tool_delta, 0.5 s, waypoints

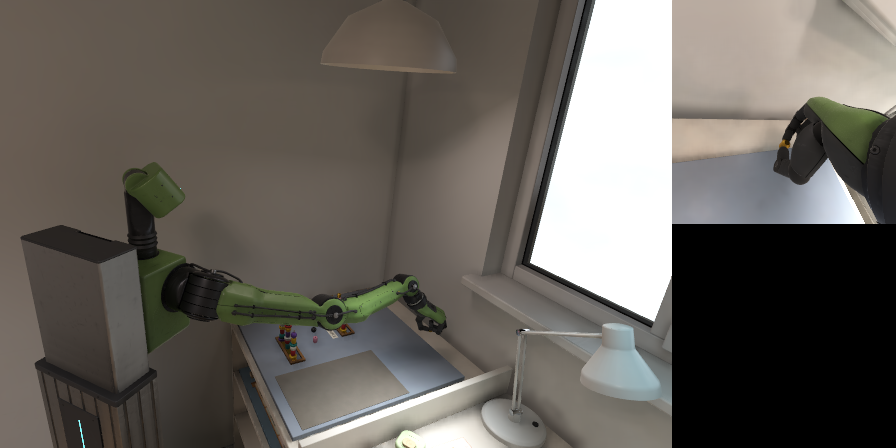R 373 783 1171, 4 99 13, 99 -2 -12, 2, tips 18 33 106, 19 58 108, 6 43 66, -10 41 59. Base. Camera 1624, 2 33 94, 100 -7 0

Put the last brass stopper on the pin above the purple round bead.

R518503376500500500498t500503498i501496498m500500500r500500500 B500500500
